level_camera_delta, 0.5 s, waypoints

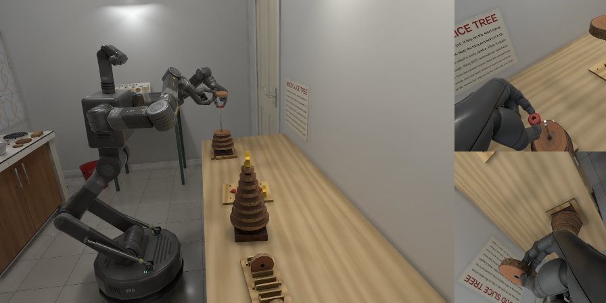R -81 243 1448, 94 0 34, 0 100 0, 8, tips 15 34 124, 23 58 125, 7 56 125, -10 43 56, -22 42 51. L -57 334 1632, -5 91 -40, -98 2 17, 8, tips 15 -30 124, 15 -62 125, 7 -44 67, -10 -42 60, -22 -41 54. Base. Camera 628, -2 35 94, 100 6 0

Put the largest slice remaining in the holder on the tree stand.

R500500500500500500492t502521492i499493497m499487493r500500500l501499501 L498514483500500499492t500497499i500503499m500500500r500500500l500499499 B500500500
